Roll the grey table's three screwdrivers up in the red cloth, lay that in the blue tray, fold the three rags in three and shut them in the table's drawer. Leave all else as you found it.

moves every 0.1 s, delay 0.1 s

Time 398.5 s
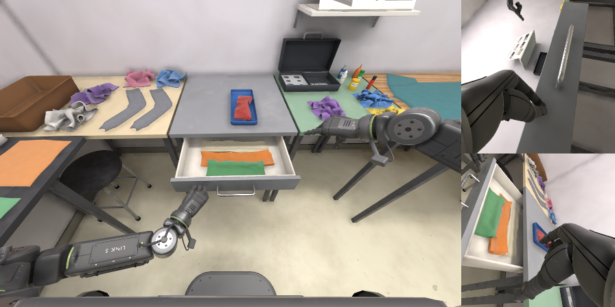C549 R570588342499591542413479544060t513490603i513588604m505537562r491534555l482533550e627553251 L473635321499556583430559460000t512465604i514458605m506464561r492466554l482467549e388598255 E500549

Lt502492497i502509497m500500497r500500498l501500498
Lt503499500i501500500r500500498
L500500499t503499499m500500497r500500498l500500498
Li499500500m500500499r500499499l500499499
Lm500500501r500499500l500499501
Lt501495498i500502499
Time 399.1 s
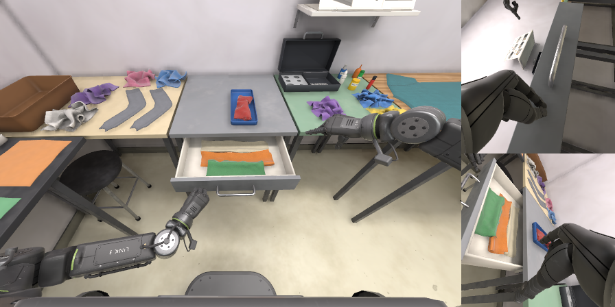C549 R570588342499591542413479544060t513490603i513588604m505537562r491534555l482533550e627553250 L473638321499556583430558459000t511467604i515458605m506463557r492466551l482467546e389599255 E500549

L499500504l500500501
L499500510
L499499516m500500499r500500499l500500499
L500499519
L500499521
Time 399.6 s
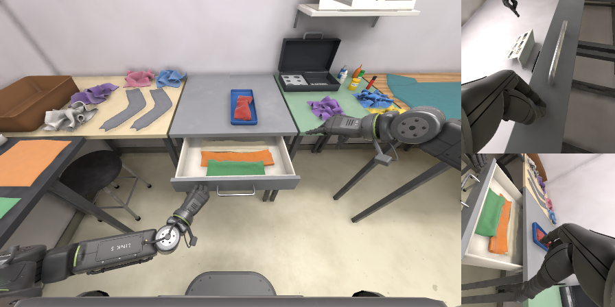C549 R570588342499591542413479544060t513490603i513588604m505537562r491534555l482533550e627553250 L473638325499556583430558459000t511466603i515457605m506463558r492465551l482466547e390599256 E500549

L499500522
L498500526
L497501529t502492498i500501500
L497501530t504475489i503517490e506499515
R499500500 L497501530t507462477i507530477m500500499r500500499l500500499e506498515
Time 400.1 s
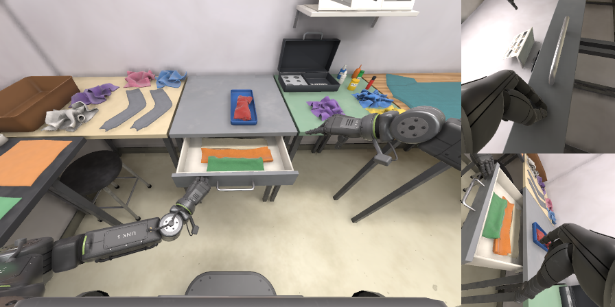C548 R570588342499591542413479544060t513490603i513588604m505537562r491534555l482533550e627553251 L473638333499556583430558460000t510468604i516462604m506464557r492465551l482466546e392600260 E500549

L497500531t509458471i508534470m500500498r500499498l500499498
L498498531t510459472i509532472m500500498r500500498
L499498531t510468477i505519482m500500498r500500498l500499498
L499498531t508478484i501507494m500500498r500499498
L499498532t508479485
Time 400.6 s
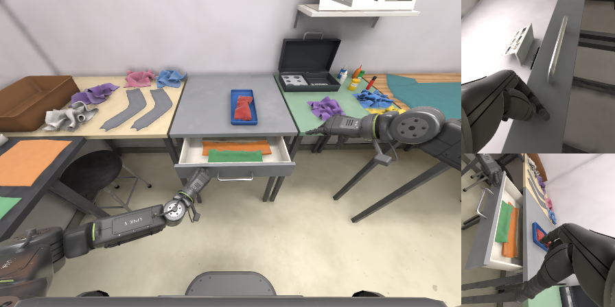C548 R570588342499591542413479544060t513490603i513588604m505537562r491534555l482533550e627553250 L473638344499556583430558459000t509449596i519482591m505462555r492465549l482465544e394600265 E500549

L500498531t508479486i502509493m500500499l500500499
L500498531i503510491
L500498531t506485490i503508493m500500499r499499498l500499499e510498517
L500498531t504492495i502505496m500500498l500499498
L500498530t503499499i501497502m500499498
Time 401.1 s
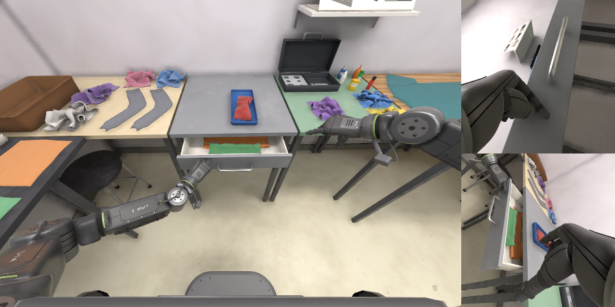C548 R570588342499591542413479544060t513490603i513588604m505537562r491534555l482533550e627553250 L473638356499556583430559460000t510447596i518479594m505458555r492464547l481465542e398600270 E500549

L500499530t502506503i500489507r500499498
L499499529t501513506i498482510l500499499
L499500529t501513506i500482510m500503500r500500501l501501501
L499500528t501513506m500504501r500501503l501501503
L498501527m500505501r500502504l501502504
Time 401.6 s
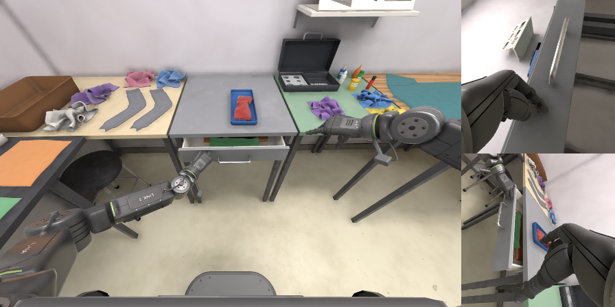C548 R570588342499591542413479544060t513490603i513588604m505537562r491534555l482533550e627553251 L473637366499556583430559460000t510451596i517466602m505459554r491463546l481464541e402600275 E500549

L498501526t500511506i501494502m500503501r500501504
L498501525t500511506m500502501r500501502l500501502e512498513
L497501524m500501502r500500501e512498513
L497501519t500511506r500500501
Li502494502r500500501l501500501
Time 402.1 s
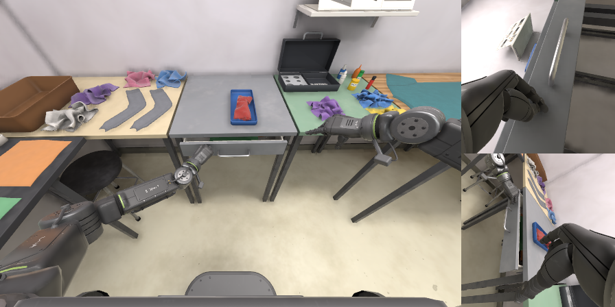C548 R570588342499591542413479544060t513490603i513588604m505537562r491534555l482533550e626553251 L473637375499556583430559460000t509452598i517466602m505463556r492465550l482466545e406600280 E500549

hold
Li502494501
hold
hold
L497501506t499509504
L497501508
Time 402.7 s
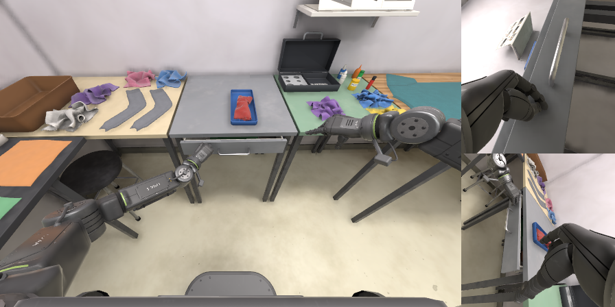C548 R570588342499591542413479544060t513490603i513588604m505537562r491534555l482533550e627553251 L473637377499556583430559460000t510455600i518462602m505463556r492465551l482466546e408599281 E500549

L498501510t500494497i502512494
L498501511t502480486i506524483r500500499
L498500512t504474479i510529475m500500498r500500498l500500499
L497498513t504480485i510519485l500500498
L499497513t502490494i506502499m500500498r500500498
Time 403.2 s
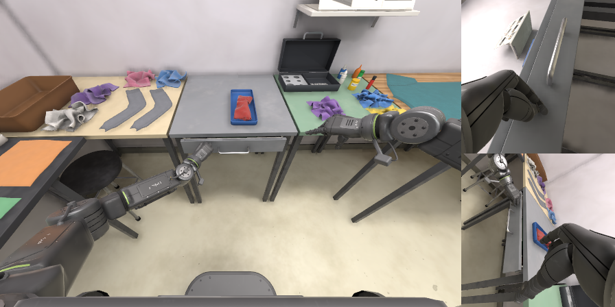C549 R570588342499591542413479544060t513490603i513588604m505537562r491534555l482533550e627553250 L472638379499556583430558459000t508452598i518475594m505463556r492465550l482466546e409600282 E500549

L499497512t500501501i501484512m500500498r500499498l500499498
L500497512t499509505i502479514m501500498r500499498
L500498511t498514507i503478513r500499498l500499498
Lt498513506r500500499l500500499
Li500495503m500502501r500500501l500500501
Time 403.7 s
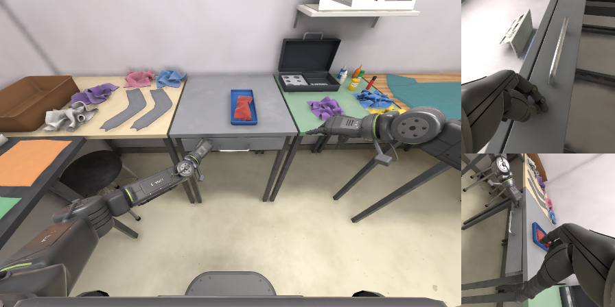C548 R570588342499591542413479544060t513490603i513588604m505537562r491534555l482533550e627553250 L473637383499556583430559460000t509454597i520464602m505461554r492464547l482465543e411600284 E500549

Lt500495498i499514493m500502503r500501503l501501503
Lt503480488i503529481m500501502l501501502
Lt505473480i508534471m499500500r499500500
Li511527476m500499499r500499498l500499499
Lt504484489i506507494m500500498l500500498
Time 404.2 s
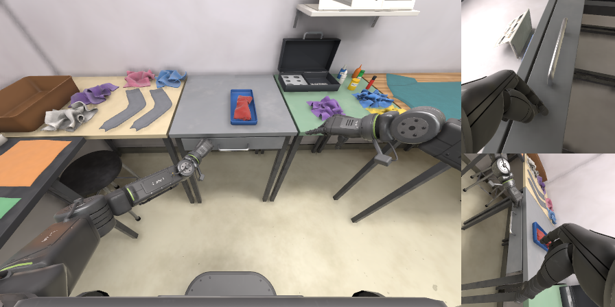C549 R570588342499591542413479544060t513490603i513588604m505537562r491534555l482533550e627553250 L472638383499556583430558460000t508453597i518477595m506463555r492465549l482466545e412600284 E500549

L499498503t501496498i501490509m500499498r500499498l500500498
L499498504t500504503i500483513r500499498l500499498
L499499505t499511506i501480514m500499498l500499498
L500499506t498516507i501479512m500501499r500499498l500499499
Lt498515507i504487507m500503500r500501501l500500501
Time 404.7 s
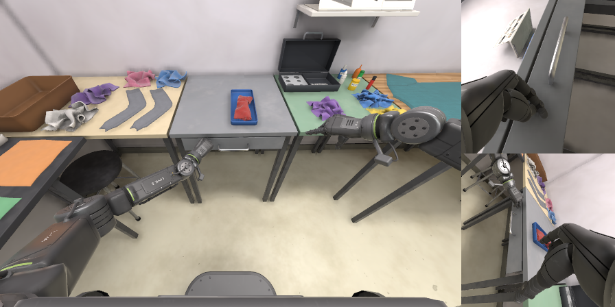C548 R570588342499591542413479544060t513490603i513588604m505537562r491534555l482533550e627553250 L472638384499556583430559460000t509450595i516471599m505459553r492463546l482465542e412600284 E500549

Lm500503502r500501503l501501503
Lt499497499i502515492m500503503r500502504l501501504
Lt502482489i505529479l501501502
Lt505476483i509533470m501500500r499500500
Lt507476484i509524478m500499499r500499498l500499499
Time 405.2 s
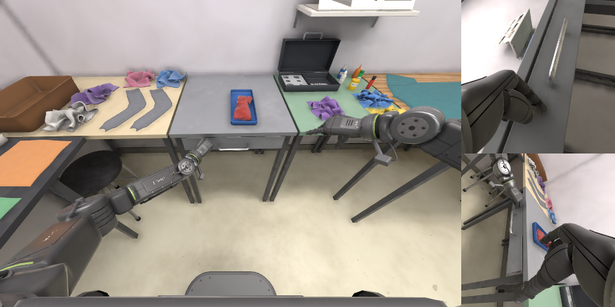C548 R570588342499591542413479544060t513490603i513588604m505537562r491534555l482533550e627553250 L473638384499556583430558460000t508454596i516469600m505463555r492465549l482466545e413600284 E500549

L498498503t507479486i504508493
L499498504t506482488i501503499m500501499r500499498l500499499
L500498505t506482489i502505497l500500499
L500498506t506483489i503508493m500501499
Lt505487492i503507494m500501499r500499499l500500498
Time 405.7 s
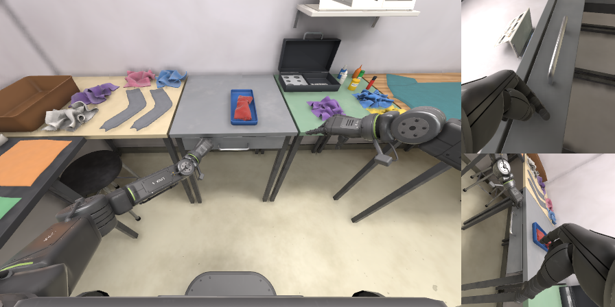C548 R570588342499591542413479544060t513490603i513588604m505537562r491534555l482533550e627553250 L472638385499556583430559460000t510447594i519481592m505460554r492464547l482465543e413600284 E500549

Lt503493497i502503498m500500499r500499498
Lt501500501i501496503m500499498
Lt500507505i500489508l500499498
Lt499514507i499482510r500499498l500499499
Lt499515508i500482510m500502500r500500501l500500501
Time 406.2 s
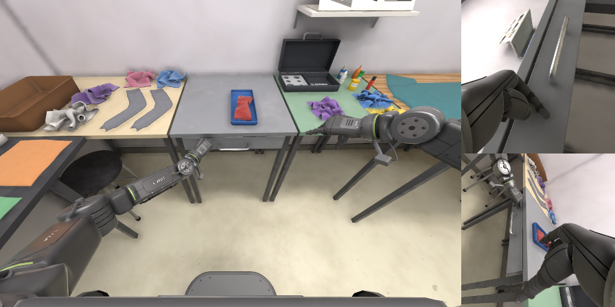C548 R570588342499591542413479544060t513490603i513588604m505537562r491534555l482533550e627553251 L472638385499556583430559460000t510448595i517478595m505458554r492463546l481465541e413600285 E500549

L499501505t500515507i503486506m500504501r500501503l501501503
L499501499m500505501r500502504l501502504
L498502491t499513506i502493503m500503502
L498502484t499512506r500501502l500501502
L499500477l500500502e485498491
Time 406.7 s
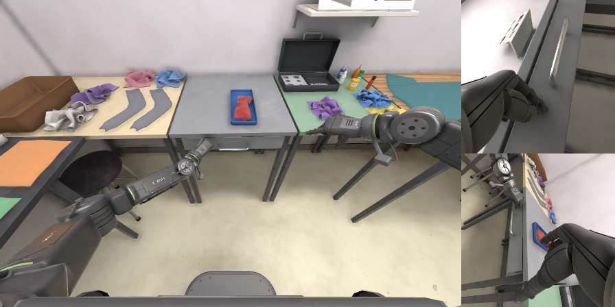C549 R570588342499591542413479544060t513490603i513588604m505537562r491534555l482533550e627553250 L472637384499556583430559460000t509456599i517465603m505463555r492465549l482466544e412600284 E500549

R499498497501500500500 L499497473m500500501r500500501e484497491
L500497473
L499497473498501500500t501503501i500497501m500501502r500500502l500500501
L498495474496501501500t501506501i499494501m500501504r500501504l500500501
L495490473494502501500t501514502i499487502m500500505l500500501
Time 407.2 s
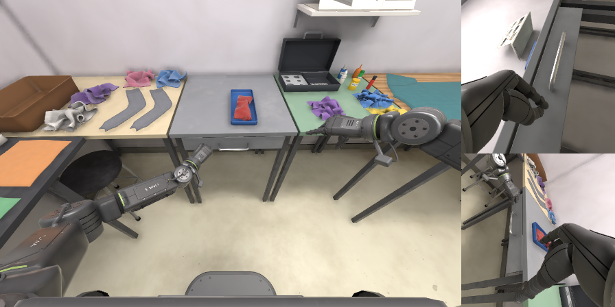C549 R570588342499591542413479544060t513490603i513588604m505537562r491534555l482533550e627553249 L472637374499556583430558459000t508463602i519460605m505463557r492465551l482466546e406599279 E500549

L491485473492502502500t501507502i498492501m500500504r500501504l500500501
L486481472491503502500t501509501i498489500r500500502l500500501
L483477472490503503500t502500500i498495499l501501503
L481474473490503503500t502505500i498492499
L480472474490503503500t501500500i498498499
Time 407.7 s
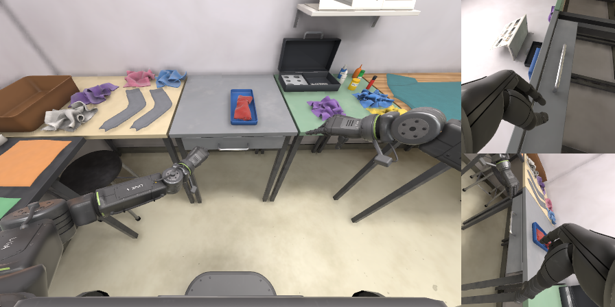C549 R570588342499591542413479544060t513490603i513588604m505537562r491534555l482533550e627553249 L469632363500565576427552456006t510475604i516449606m505464562r492466555l482466548e395590277 E500549

L481471477490503502500t501505501i498494500
L481471479490503502500t501503501
L482472481491503501500t501508500i499491500
L482472482492502502500t501502500i499498500
L482472483493502502500t500506500i499494500
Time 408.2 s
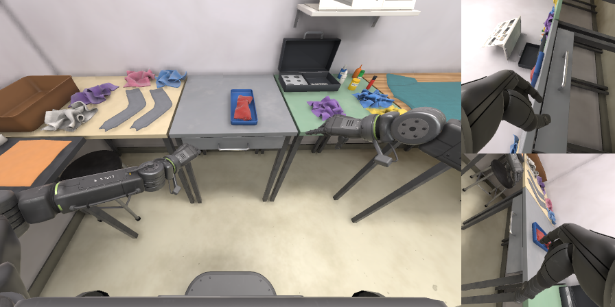C549 R570588342499591542413479544060t513490603i513588604m505537562r491534555l482533550e627553249 L461621353500574567424543452014t512479605i514442606m505464562r492466555l482467550e384575273 E500549

L482472484493502502500t500502500i499499500e484464488
L483472485493502501500t500507500i499493500e486466487
L483472487493502501500t500501500i499499500e487467486
L483472488494502501500t501506500i500494500
L483472490494502502500t500501500i500499499
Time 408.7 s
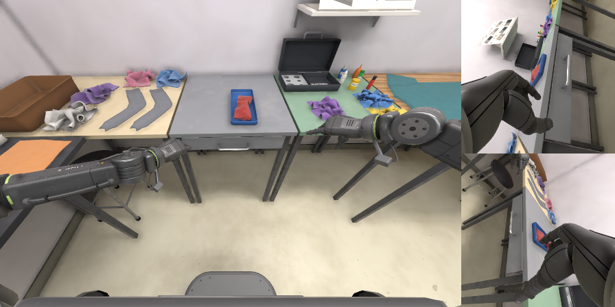C549 R570588342499591542413479544060t513490603i513588604m505537562r491534555l482533550e627553250 L455610347500580559421537450024t512486604i512435606m505464562r492466555l482467550e378561268 E500549

L483473491494501502500t500507500i500494499
L484473492494501502500t500501500i500499500
L485474493494501501500t500507500i500494500
L486476494495502501500t500510500i500490500
L491483496t500516500i500485500
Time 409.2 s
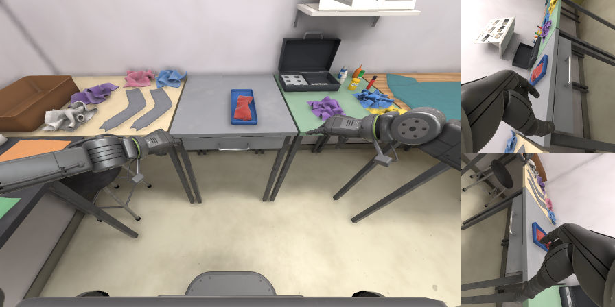C549 R570588342499591542413479544060t513490603i513588604m505537562r491534555l482533550e627553250 L448600343499585553419530449031t512490605i512431605m505464562r492466555l482467550e374551261 E500549

Lt500517498i500483498
L498497498499500500500
hold
hold
hold
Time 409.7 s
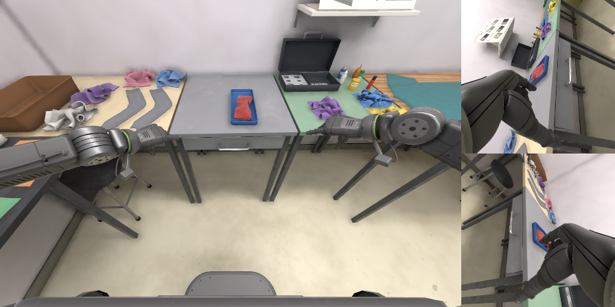C549 R570588342499591542413479544060t513490603i513588604m505537562r491534555l482533550e627553250 L445595342499587550419529449059t512510603i512413605m505464562r492466555l482467550e373549259 E500549

hold
hold
hold
hold
hold
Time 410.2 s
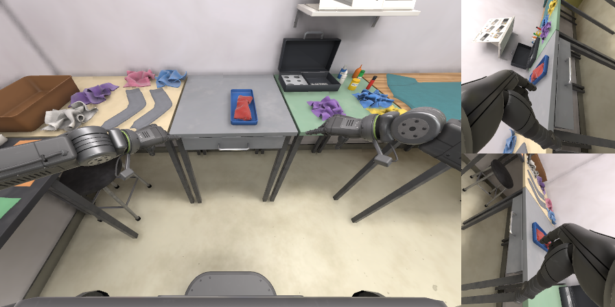C549 R570588342499591542413479544060t513490603i513588604m505537562r491534555l482533550e627553250 L445595342499587550419529449060t512511603i512413604m505464562r492466555l482467550e373549259 E500549

hold
hold
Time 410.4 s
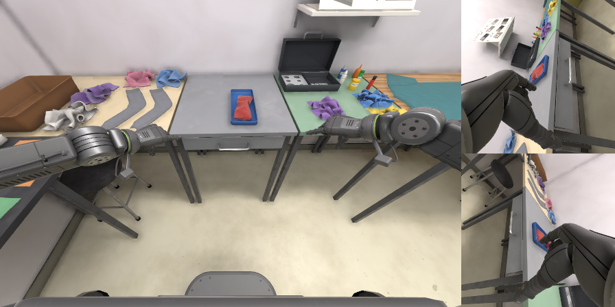C549 R570588342499591542413479544060t513490603i513588604m505537562r491534555l482533550e627553250 L445596342499587550419529449060t512511603i512413604m505464562r492466555l482467550e373549259 E500549

hold
hold
hold
hold
hold
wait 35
done
